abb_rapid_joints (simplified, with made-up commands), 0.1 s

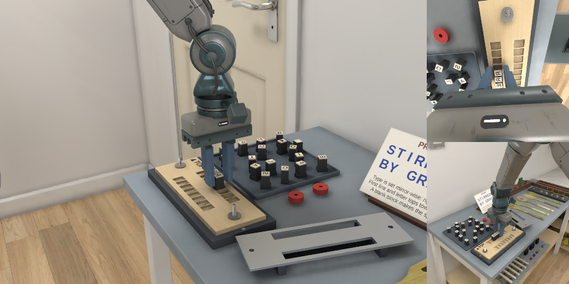R joints -20 41 -25 110 28 36 60, 537 2 46, -1 0 -100, -99 -12 1, 24. Torso joints 481. Base. Camera 283 -721 440, 30 87 -39, 94 -34 -5
MoveAbsJ [-20.1,40.7,-25.3,110.4,28.3,35.6,59.5], v10, fine, tool0;
g_MoveTo 24.4;
Set_torso [480.6];
Set_base [0.0,0.0,0.0];

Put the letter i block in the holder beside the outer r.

MoveAbsJ [-20.4,39.9,-25.7,110.1,27.4,36.7,59.3], v40, fine, tool0;
